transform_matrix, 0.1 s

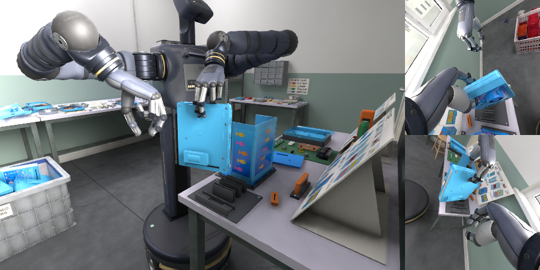R 461 -368 252, 0 0 -100, 28 96 0, 16, tips 15 32 124, 23 62 125, 6 63 125, -10 40 66, -21 39 59. L 429 -175 267, 1 0 -100, -62 78 -1, 22, tips 15 -27 124, 26 -63 125, 11 -65 125, -10 -43 56, -22 -41 51. Base. Camera 914 -519 381, -79 54 -30, 57 82 -1
right matrix: -0.959 0.285 0.001 0.461 0.285 0.959 -0.001 -0.368 -0.001 -0.001 -1.000 0.252; gripper: 0.016; thumb: 0.015 0.032 0.124; index: 0.023 0.062 0.125; middle: 0.006 0.063 0.125; ring: -0.010 0.040 0.066; little: -0.021 0.039 0.059
left matrix: -0.781 -0.624 0.008 0.429 -0.624 0.781 -0.002 -0.175 -0.005 -0.007 -1.000 0.267; gripper: 0.022; thumb: 0.015 -0.027 0.124; index: 0.026 -0.063 0.125; middle: 0.011 -0.065 0.125; ring: -0.010 -0.043 0.056; little: -0.022 -0.041 0.051
base: 0.000 0.000 0.000

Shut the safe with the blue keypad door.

right matrix: -0.959 0.285 0.002 0.460 0.285 0.959 -0.002 -0.368 -0.002 -0.002 -1.000 0.252; thumb: 0.015 0.031 0.124
left matrix: -0.667 -0.745 0.000 0.390 -0.745 0.667 0.000 -0.159 0.000 0.000 -1.000 0.268; gripper: 0.006; thumb: 0.024 -0.074 0.100; index: 0.020 -0.040 0.115; middle: 0.005 -0.042 0.113; ring: -0.011 -0.043 0.056; little: -0.021 -0.041 0.051
